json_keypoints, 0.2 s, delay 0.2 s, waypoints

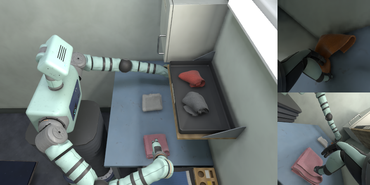R 524 -202 125, -1 27 -96, -4 96 27, 40, tips 13 13 104, 18 65 105, 3 66 105. L 700 426 17, 6 11 -99, -50 -86 -12, 36, tips 13 -15 104, 18 -63 105, 3 -63 105. Base. Camera 464 -589 1072, -2 63 -77, 100 0 -2
{"right": {"points": [525.7, -234.4, 240.6, 525.3, -231.3, 117.0, 522.8, -173.6, 132.9], "thumb": [12.9, 13.0, 104.3], "index": [17.6, 65.3, 105.2], "middle": [3.4, 65.6, 105.2]}, "left": {"points": [692.6, 413.0, 136.3, 685.9, 402.2, 13.8, 713.7, 449.9, 20.6], "thumb": [12.7, -15.1, 104.5], "index": [17.9, -63.4, 105.1], "middle": [3.1, -63.4, 104.9]}, "base": [0.0, 0.0, 0.000]}

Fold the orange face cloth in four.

{"right": {"points": [525.6, -234.2, 240.7, 525.3, -231.2, 117.0, 522.7, -173.2, 133.1], "thumb": [12.8, 12.7, 104.3], "index": [17.5, 65.9, 105.1], "middle": [3.4, 65.5, 105.2]}, "left": {"points": [694.5, 415.9, 135.5, 687.7, 405.0, 14.1, 710.3, 443.7, 17.6], "thumb": [12.8, -21.2, 104.5], "index": [17.9, -58.4, 105.1], "middle": [3.1, -58.4, 104.9]}, "base": [0.6, 0.0, 0.000]}
